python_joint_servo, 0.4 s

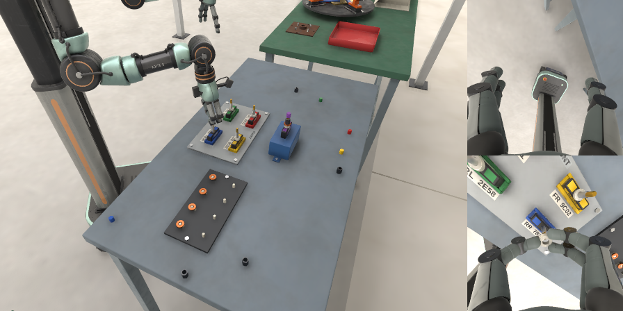R joints -2 14 101 10 -95 80, 422 -325 905, 7 -8 -99, 22 -97 9, 9, tips 0 -15 129, 12 11 130, -12 11 131. L joints 19 4 93 4 -111 109, 509 258 994, 0 0 -100, 31 -95 0, 126, tips 0 75 145, 12 -74 147, -12 -74 147. Torso joints 885. Base. Camera 330 -1106 1512, 15 70 -70, 98 -21 0
right.servo_j([-0.040, 0.243, 1.763, 0.166, -1.651, 1.388])
right.gripper.move(0.009)
right.move_thumb(0.000, -0.015, 0.129)
right.move_index(0.012, 0.011, 0.130)
right.move_middle(-0.012, 0.011, 0.131)
left.servo_j([0.328, 0.062, 1.621, 0.063, -1.944, 1.894])
left.gripper.move(0.126)
left.move_thumb(0.000, 0.075, 0.145)
left.move_index(0.012, -0.074, 0.147)
left.move_middle(-0.012, -0.074, 0.147)
torso.move(0.885)
base.move(0.000, 0.000, 0.000)

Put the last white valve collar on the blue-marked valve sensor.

right.servo_j([-0.046, 0.225, 1.684, 0.149, -1.559, 1.374])
right.gripper.move(0.000)
right.move_thumb(0.000, -0.011, 0.127)
right.move_index(0.012, 0.008, 0.129)
right.move_middle(-0.012, 0.009, 0.129)
